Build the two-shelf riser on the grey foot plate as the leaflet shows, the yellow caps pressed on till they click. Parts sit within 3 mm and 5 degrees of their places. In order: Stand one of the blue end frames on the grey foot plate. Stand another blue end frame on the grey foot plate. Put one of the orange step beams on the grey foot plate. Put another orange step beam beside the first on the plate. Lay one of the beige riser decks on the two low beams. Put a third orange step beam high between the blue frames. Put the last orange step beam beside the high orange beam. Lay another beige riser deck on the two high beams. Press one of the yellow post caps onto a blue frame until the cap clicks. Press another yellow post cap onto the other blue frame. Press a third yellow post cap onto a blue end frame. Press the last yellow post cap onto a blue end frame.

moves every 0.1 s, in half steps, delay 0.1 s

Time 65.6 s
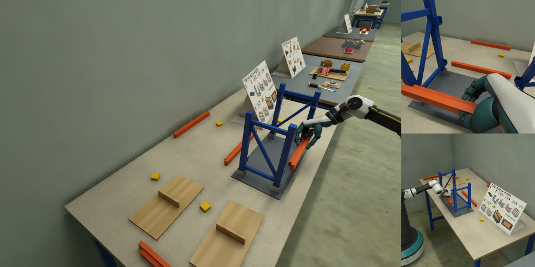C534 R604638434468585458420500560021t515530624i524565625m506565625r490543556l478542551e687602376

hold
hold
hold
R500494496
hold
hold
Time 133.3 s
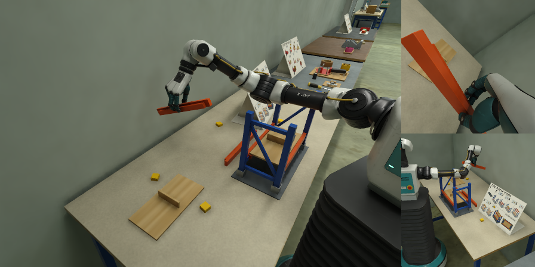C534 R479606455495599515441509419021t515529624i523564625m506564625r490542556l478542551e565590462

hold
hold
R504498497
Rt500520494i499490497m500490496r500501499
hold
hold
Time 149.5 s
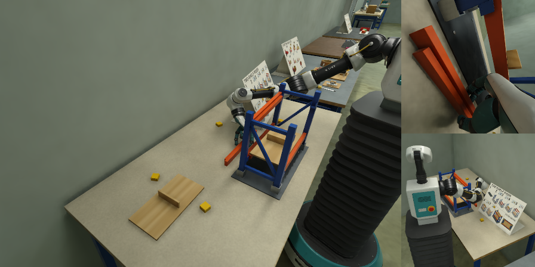C534 R550667474467582454581500441032t515524624i524570626m506570625r490540567l479539560e621610519

Rt500505500i500493500m500495500
R502496501t500505500i500499500m500495500
Rt500504499i500497499m500498499l500500499
Rt501513496i499493497m500495497r500500498l500500498
Rt502521493i498489496m500491495r500500497l501500497
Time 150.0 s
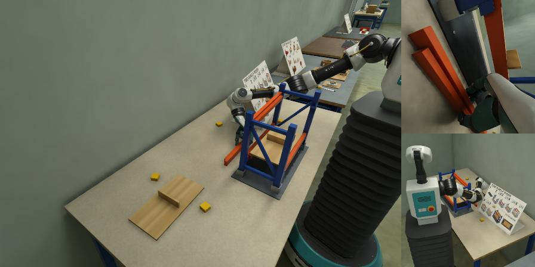C534 R550667474467582454581500441023t515527625i524565626m506565626r490540566l479539560e621610519

Rt502523492i498488496m499490495r500500497
Rm499489496r500500497l501501497
R503490499r500500497
R504480497r500500497l500500498
R503468499r500500497l500500498
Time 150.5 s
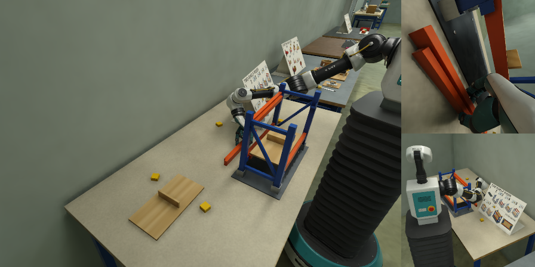C534 R549667474467582454581500441021t515529624i524564625m506565625r490540561l479540555e621610519

R504454500
R506442501r500501498l500501498
R506442501
R504452500
R503472499r500501498l500501499
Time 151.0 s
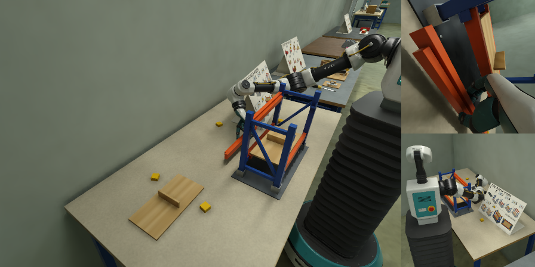C534 R550655474467582454581500441021t515529624i524564625m506565625r490541558l479540552e621607525

hold
hold
Rr499502499l500501499
hold
R500478500
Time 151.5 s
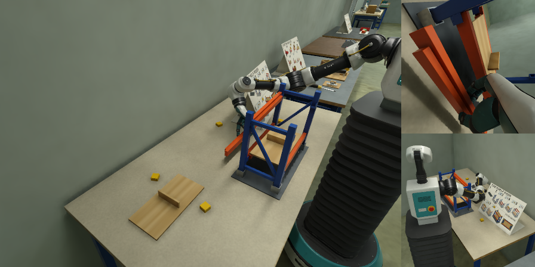C534 R550653474467582454581500441021t515529624i524564625m506565625r490543556l478542551e621606525

R495450497500502500500
R488416497498504499500
R484390492496506498500
R485372491496510498500
R489368486496512498500
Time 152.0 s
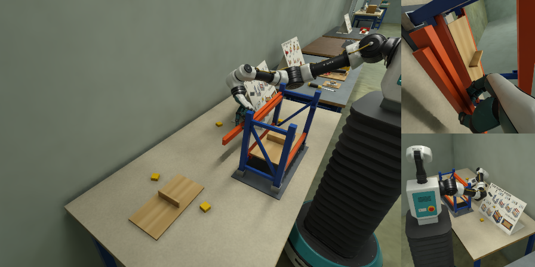C534 R546632473466582454578498438021t515529624i524564625m506565625r490543556l478542551e617599528

R495368482496512500500
R504368478496510503500
R517372473497508505500
R535376463497504505500
R552390456499502506500
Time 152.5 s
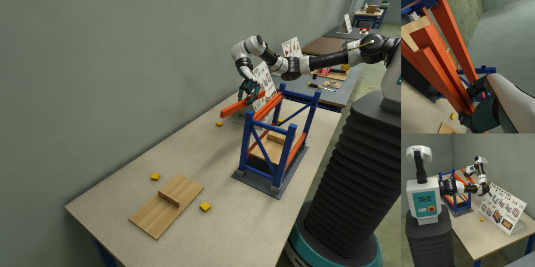C534 R548600466460580456573498431021t515529624i524564625m506565625r490543556l478542551e614589532

R569400446502498505500
R586420439503496504500
R599440436504494502500
R608460436503492499500
R613474438501490498500
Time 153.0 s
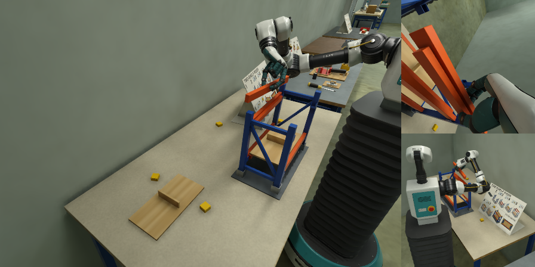C534 R567582453459580457575503433021t515529624i524564625m506565625r490543556l478542551e613587531

R613488443502488496500
R613502447503488495500
R597518457503490495500
R570532473500494496500
R539530487
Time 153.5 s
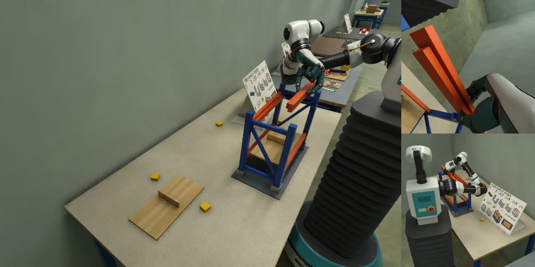C534 R596584439465582455580501440021t515529624i524564625m506565625r490543556l478542551e614595527

R517514497501498498500
R505500498
hold
hold
hold
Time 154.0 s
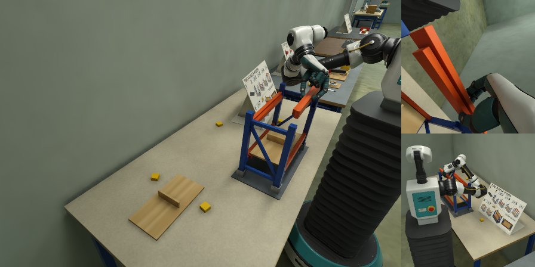C534 R597586439466583455581501441021t515529624i524564625m506565625r490543556l478542551e615597527

hold
hold
R502498496
R502498496
hold
hold
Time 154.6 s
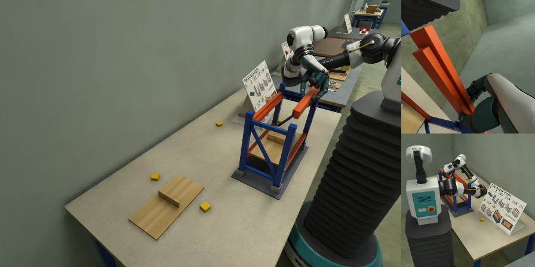C534 R597587439466583455581501441021t515529624i524564625m506565625r490543556l478542551e615597527

R504504500501500498500
R505514503504498497500
R504518500506498496500
R504516497506500496500
R499510493
R498508490500500500500
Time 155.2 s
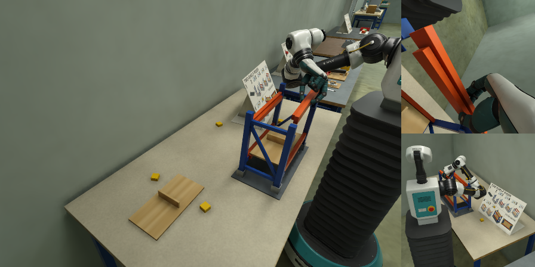C534 R598591439469585458581500441021t515529624i524564625m506565625r490543556l478542551e616600525

R499508493496500503500
R503512499495500506500
R505516503496500505500
R505522503496500503500
R504528500
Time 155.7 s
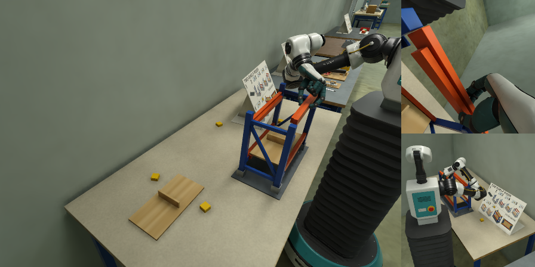C534 R597595439467583455581501441021t515529624i524564625m506565625r490543556l478542551e619600530

R504530497
R504520497
hold
hold
hold
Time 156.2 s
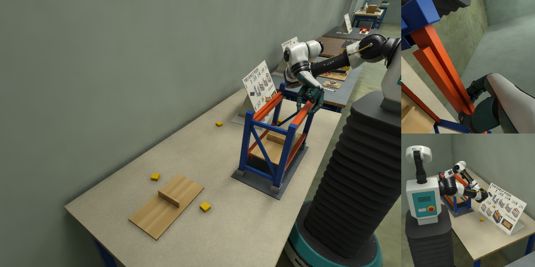C534 R597601439466583455581501442021t515529624i524564625m506565625r490543556l478542551e621602532

R501498498
R503504499500498500500
R504508497
R504508497
R504506497
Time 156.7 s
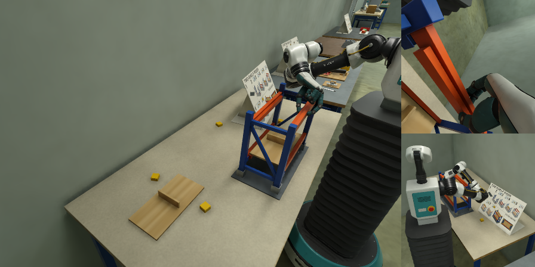C534 R597603439467583454582501442021t515529624i524564625m506565625r490543556l478542551e622603532

R503506499
R503508499
R501510498
R504508497
R504508497
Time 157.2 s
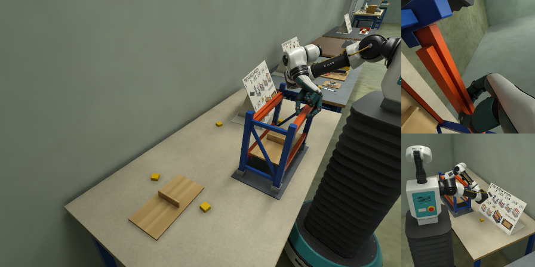C534 R597606439467583454582501442021t515529624i524565625m506565625r490543556l478542551e623604532

R503506499
R503504499
R503502499
hold
hold
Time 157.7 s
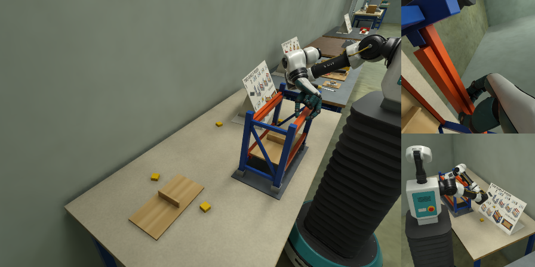C534 R597607439467582454582501442021t515529624i524564625m506564625r490543556l478542551e624605533

R502496496
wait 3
Rt501522493
hold
Rt500511497i499494499m500495498
Rt501500500i500500501m500499500
Rt500498500i500502500m500502500
Rt500496500i500504500m500504500
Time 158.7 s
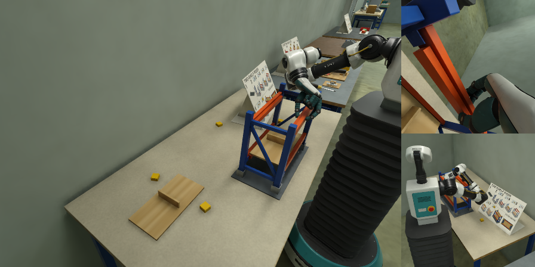C534 R597607439467583454582501442023t516527624i524566626m506565625r490543556l478542551e624605533

Ri500504499m500504499
Rt500497500m500503500
Rm500502500r500498504l501498503
Rt500499500i500501500r500499504l501497504
R503482499t500496500i500505500m500505500r500498507l500499503
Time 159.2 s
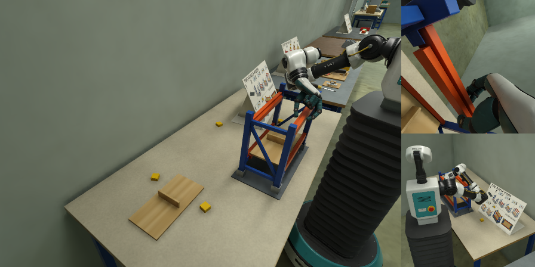C534 R597607439467583454582501442032t515523624i524570625m506570625r490542558l478541553e624605533

R501452498r500500504l500499502
R481432502499502497500t500503500i500499500m500498500r500499506l501499505
R447428510500506491500t500512498i500493499m500493499r500500502l501499503
R414430519500512487500t500506500i500496500m500495500r500499502l500500503
R397430527497514483500i500496500m500497500r500500501
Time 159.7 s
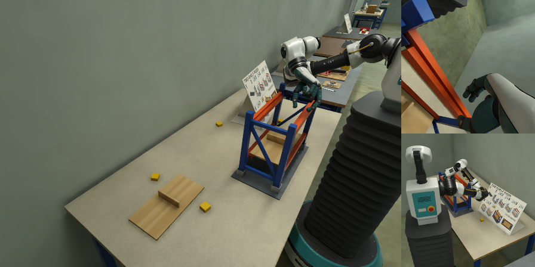C534 R590594441469584455580497440026t515528624i524569625m506568625r490541565l479539558e616597529

R390430532493514481500t500502500i500499500l500500501
R390428537489512481500t501512497i499494499m500494498r500500498l501501498
R394430537487512481500t500503499i500499500m500499500r501500500l501500500
R401434531485510480500t500507498i500496499m500496499r500500498l500500499
R407446518487510481500t499492502i500502501m500502501r500500501l500500502
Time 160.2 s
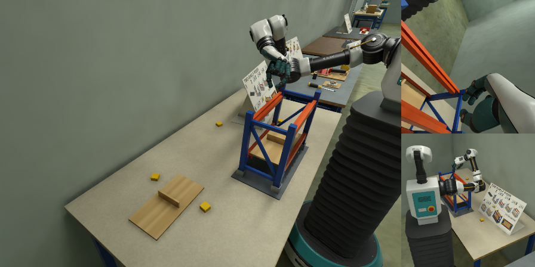C534 R562576450479584451570478432016t516534623i523565625m506565624r490540565l479539558e606586516

R413464497490512480500i500502501m500502501l500500501
R424488469499514484500
R437512442512516493500
R456524433520516500500
R474522442520516505500
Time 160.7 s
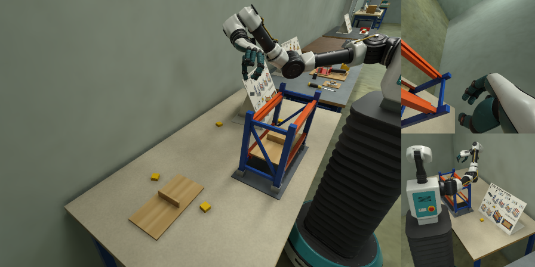C534 R541573444486586451559468426024t515527624i523566625m506566625r490540566l479539559e600574493

R487516463515512505500
R496506485509508504500
hold
hold
hold
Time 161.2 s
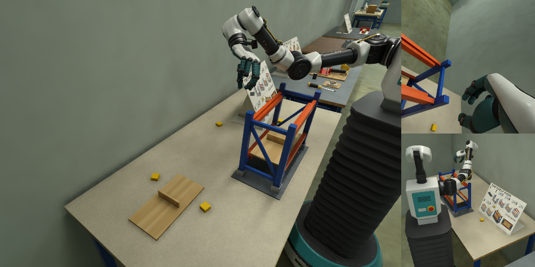C534 R538576438481590460554476419024t515527624i523566625m506566625r490540566l479539559e600573487

hold
B502502498
B506505495
B510509491
B514513487
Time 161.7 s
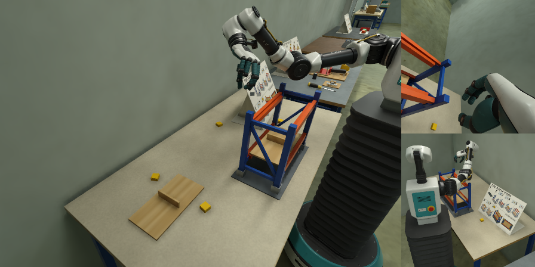C534 R538576438480590460553476419024t515527624i523566625m506566625r490540566l479539559e600573486

B519517483
B523520479
B527523476
B530526473
B533529470
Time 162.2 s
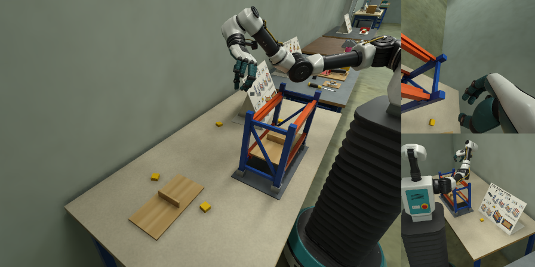C534 R533576435477590462547476415024t515527624i523566625m506566625r490540566l479539559e599573478

B536531467
B539534465
B543536463
B545538460
B546539459
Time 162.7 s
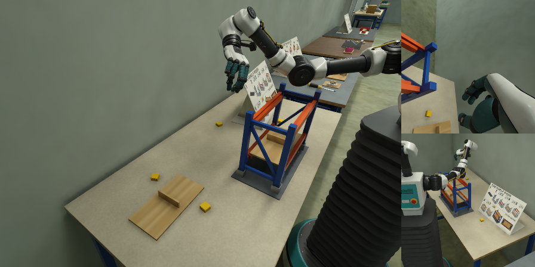C534 R525576432472590465535476410024t515527624i523566625m506566625r490540566l479539559e596573465

B548541458
B550542456
B550542455
B550542455
B551543455
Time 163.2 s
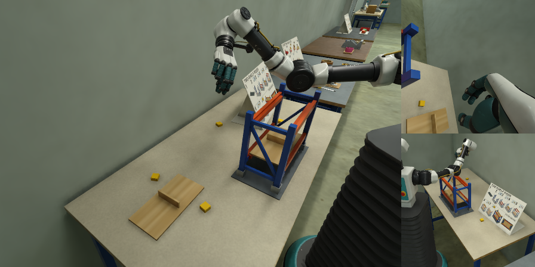C534 R514576429467590470520476405024t515527624i523566625m506566625r490540566l479539559e589573450

B550542456
B549542456
B548541457
B547539458
B545538460
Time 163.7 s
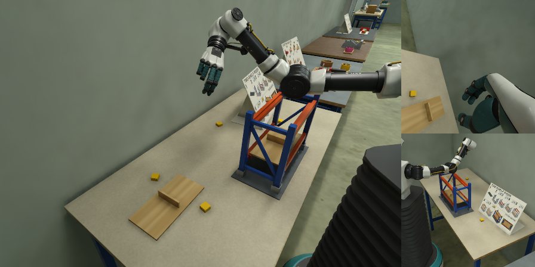C534 R503576428463590476504476403024t515527624i523566625m506566625r490540566l479539559e581573437

B543537462
B541535464
B539533465
B534529469
B531527472
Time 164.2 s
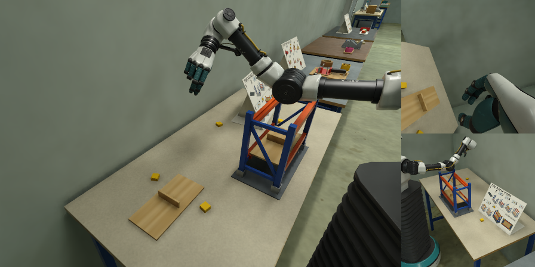C534 R493576429460590482490476403024t515527624i523566625m506566625r490540566l479539559e572573427

B528525474
B524521478
B520517482
B516514486
B512511489
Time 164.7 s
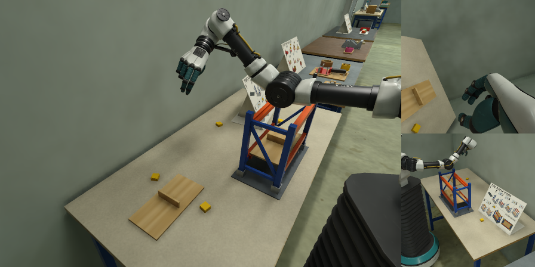C534 R488576430459590485483476404024t515527624i523566625m506566625r490540566l479539559e568573423

B508507493
B504503496
hold
hold
hold
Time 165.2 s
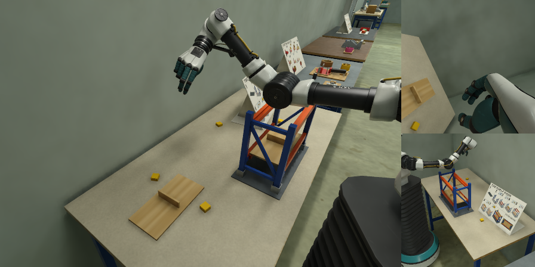C534 R487576431458590486480476405024t515527624i523566625m506566625r490540566l479539559e566573421

hold
hold
hold
hold
hold
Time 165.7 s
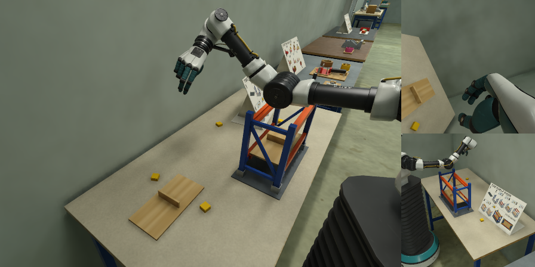C534 R486576431458590486480476405024t515527624i523566625m506566625r490540566l479539559e566573421

R488514479506502496500
R469536457513506491500
R452556433521508483500
R445566424526512481500
R445574415530514483500
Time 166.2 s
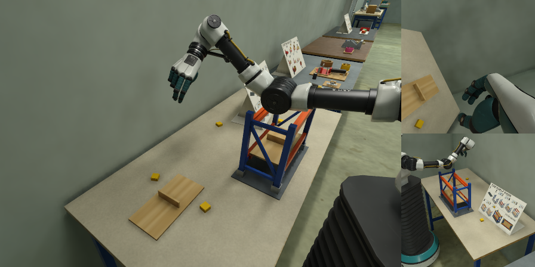C534 R479585423465594497475488404024t515527624i523566625m506566625r490540566l479539559e558577409

R451578415531514486500
R463586419530516492500
R472596423528518502500
R484604431521518512500
R491606438514518518500
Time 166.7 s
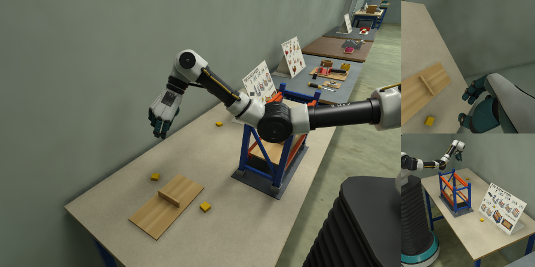C534 R469609403473593525461513409024t515527624i523566625m506566625r490540566l479539559e556594386

R501612445508518526500
R510616451503516530500
R519616460500514533500
R522608466499512530500
R520588476499508522500
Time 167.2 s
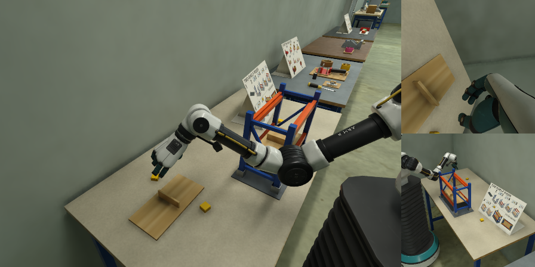C534 R470639391456583534445505416024t515527624i523566625m506566625r490540566l479539559e575621374

R510566487499504513500
R505534494499502506500
R504512497
hold
hold
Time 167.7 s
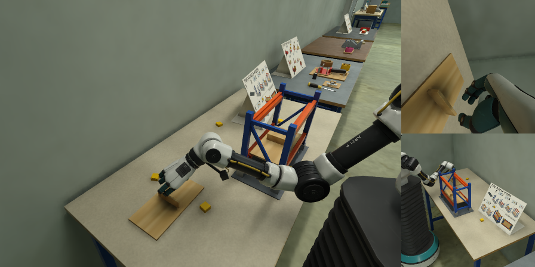C534 R471651389451580534443500418024t515527624i523566625m506566625r490540566l479539559e581626372

hold
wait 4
R501522498t501504500i500498500m500499500
R501548498t501509498i500496499m500497499r500500499l500500499
R503560499t500504500i500498500m500499500r500500501l501500500
R501552498t500498500r500500501
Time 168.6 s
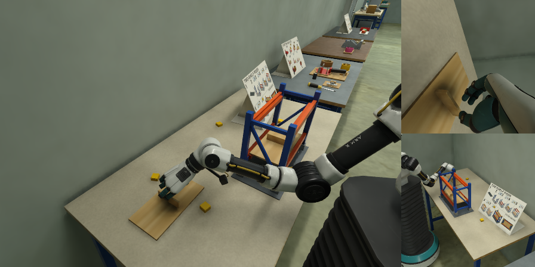C534 R471659389451580534442500418016t515533623i523563625m506564625r490540565l479539559e582627372

R502534496t500502500i500499500m500499500r499500500
R504516497t500499500i500498500m500498500r499500500
Rt500506499i500497499m500497499r500500499l500500499
Rt501512496i499494498m500494498r500500497l500500498
Rt500501500i500499500m500499500r501500500l500500501
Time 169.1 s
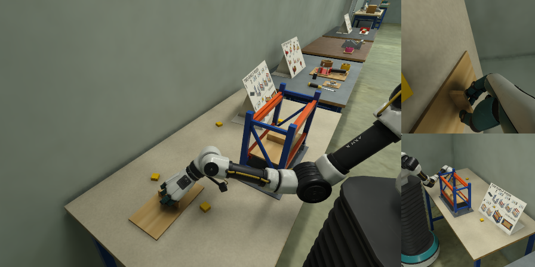C534 R471664389451580534443500418008t516537623i523560624m506561624r490540565l479539558e583627372

Rt500503499i500498500m500498500r500500499l500500499
Rt501508497i499495498m500496498r500500497l500500498
Rt501514495i499492498m500493497r500500497l501500497
Ri499493498r500500497l501501497
Rr500500497
R502494496t501512496i499493498m499494498l500500498
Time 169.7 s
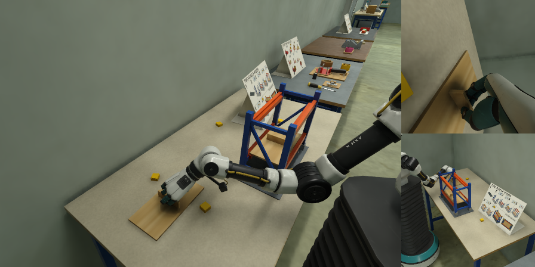C534 R471664389451580534443500418004t516540622i523558624m507559623r490540561l479540555e583627372

R501488498r500501497l500500498
R501476498t501513496i499492498l500500498
R501460498t501514495i499491497m500493497r500501498l500501498
R502446496
R502440496m500492497r500501499l500501499
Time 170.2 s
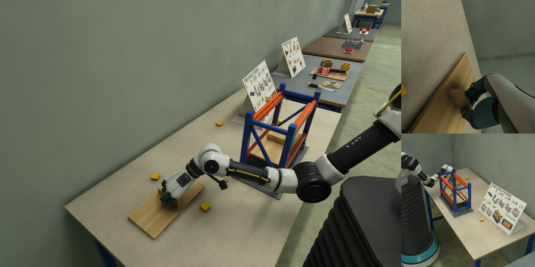C534 R471659389451580534443500418003t516540623i524558625m506559624r490541558l479540552e582627372

R501446498
R501462498
R501480498i498491497r499501499l500501499
hold
hold
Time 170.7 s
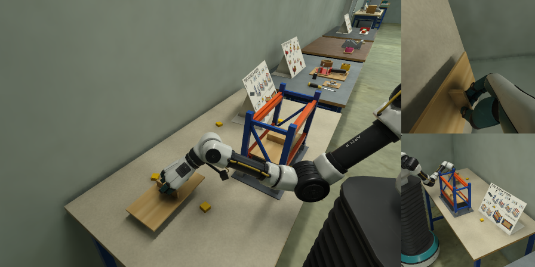C534 R471650389451580534443500418003t516540623i524558625m507558624r490542556l478542551e581626372

hold
R515466496500498504500
R528434493500496509500
R540402490501494512500
R546386486501494512500
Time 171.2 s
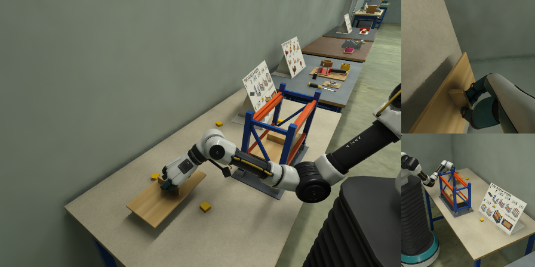C534 R474642389447578534444498417003t516540623i523558625m507558624r490542556l478542551e584628372

R550374484502494514500
R550374484502494514500
R550376484505494513500
R552374484505494513500
R552374483505496513500
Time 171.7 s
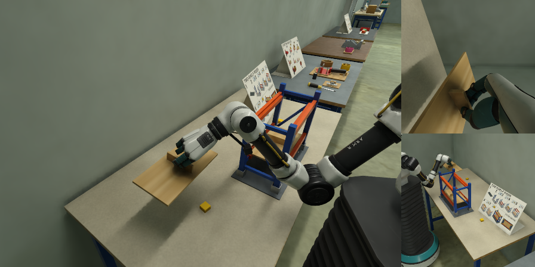C534 R487611385436570533449493414003t516540623i523558625m507558624r490542556l478542551e583627370

R552374483506496516500
R552376483506498516500
R550384484505498513500
R542402486503498512500
R531424490502500510500
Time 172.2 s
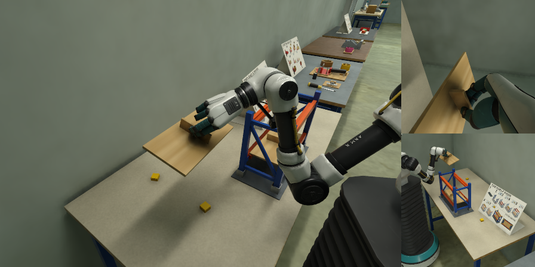C534 R499580382426559534453491412003t516540623i523558625m507558625r490542556l478542551e573619366

R519458493
hold
hold
hold
hold
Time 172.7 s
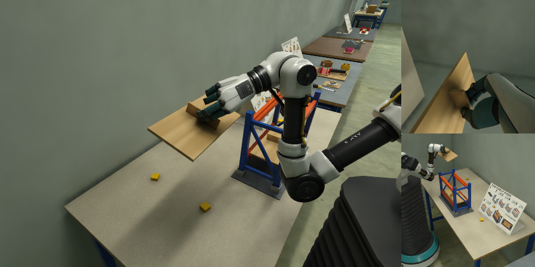C534 R502573381425556534453489413003t516540623i523558625m507558625r490542556l478542551e570616364

hold
R503496495
hold
hold
hold
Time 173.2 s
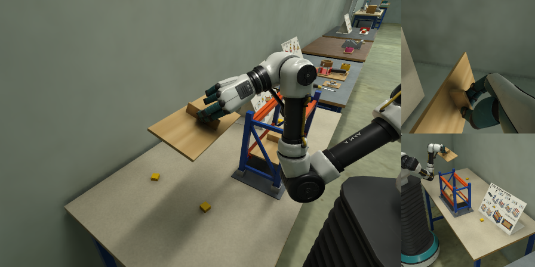C534 R502573381425557534453490413003t516540623i523558625m507558625r490542556l478542551e570616364

B498499498
B492495493
B484489485
B476484478
B469479472
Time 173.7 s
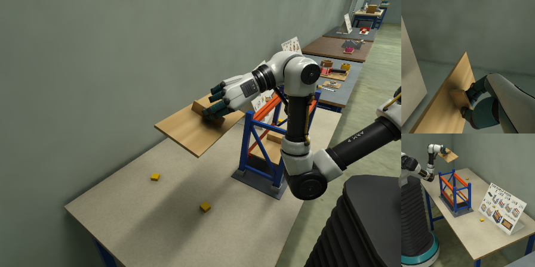C534 R510574389427557537449490415003t516540623i523558625m507558625r490542556l478542551e579616370

B464476467
B460474464
B459474463
B461475464
B465478468
